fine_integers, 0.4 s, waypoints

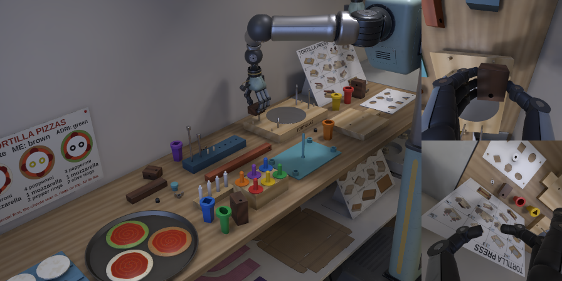R 474 -353 321, 0 0 -100, -64 77 0, 28, tips 0 -24 129, 23 102 129, 0 22 131, -23 103 129. L 544 286 121, -2 -1 -100, 100 1 -2, 44, tips 0 32 144, 23 -30 147, 0 -30 147, -23 -30 147. Base. Camera -747 1620 949, 68 -56 -47, -66 -75 -8
47447,-35310,32094,10728,-29482,-12,2843,0,-2422,12910,2303,10227,12936,0,2191,13079,-2303,10275,12883,54434,28560,12079,-22028,-22247,373,4395,0,3173,14443,2303,-2970,14653,0,-2992,14660,-2303,-3020,14656,0,0,0

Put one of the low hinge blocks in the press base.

47452,-35289,32098,10728,-29476,-7,2872,0,-2460,12913,2303,10257,12896,0,2231,13072,-2303,10211,12863,54364,28573,11777,-22032,-22249,365,2944,0,500,13540,2303,-1486,14343,0,-1511,14264,-2303,-1529,14336,4,1,-2
